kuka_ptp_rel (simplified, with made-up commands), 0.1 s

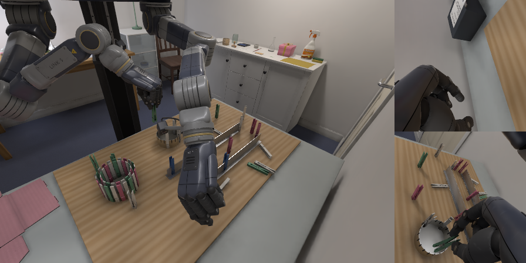R joints 13 60 -63 103 57 -80 7, 410 87 166, 2 4 -100, 39 92 5, 0, tips 13 39 123, 24 54 125, 6 45 62, -10 43 56, -22 42 51. L joints 8 82 -83 32 66 -39 -29, 791 106 128, 42 36 -83, -65 76 0, 14, tips 15 -26 124, 15 -68 125, 6 -43 74, -10 -40 66, -21 -40 59. Torso joints 600. Base. Camera 942 -14 473, -70 36 -61, 42 90 4

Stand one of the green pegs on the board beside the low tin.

R: PTP_REL {A1 4.28, A2 -2.53, A3 -0.81, A4 4.46, A5 0.22, A6 -0.25, A7 -2.14}
R: SET_thumb({thumb_x 1.6, thumb_y -2.6, thumb_z 1.3})
R: SET_index({index_x -0.1, index_y 1.8, index_z 1.6})
L: PTP_REL {A1 0.04, A2 0.03, A3 -0.06, A4 0.17, A5 -0.12, A6 -0.04, A7 0.20}
